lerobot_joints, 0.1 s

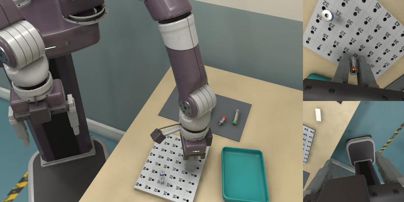R joints -35 26 26 86 0 42 35, 410 54 208, 0 0 -100, 0 -100 0, 94. L joints 24 51 30 74 -1 26 54, 457 368 34, 0 0 -100, -98 22 0, 22. Torso joints 773. Camera 892 140 722, -69 20 -70, 29 96 -1
{"right_j1.pos": -34.7, "right_j2.pos": 26.0, "right_j3.pos": 26.1, "right_j4.pos": 85.6, "right_j5.pos": -0.1, "right_j6.pos": 42.3, "right_j7.pos": 34.7, "right_grip.pos": 100, "left_j1.pos": 24.1, "left_j2.pos": 50.9, "left_j3.pos": 29.8, "left_j4.pos": 73.6, "left_j5.pos": -0.5, "left_j6.pos": 25.7, "left_j7.pos": 53.9, "left_grip.pos": 23, "t1.pos": 772.9}

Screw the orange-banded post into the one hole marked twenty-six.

{"right_j1.pos": -34.7, "right_j2.pos": 26.0, "right_j3.pos": 26.1, "right_j4.pos": 85.6, "right_j5.pos": 0.0, "right_j6.pos": 42.3, "right_j7.pos": 34.7, "right_grip.pos": 100, "left_j1.pos": 24.2, "left_j2.pos": 50.8, "left_j3.pos": 29.8, "left_j4.pos": 73.7, "left_j5.pos": -0.4, "left_j6.pos": 25.7, "left_j7.pos": 25.2, "left_grip.pos": 23, "t1.pos": 772.9}
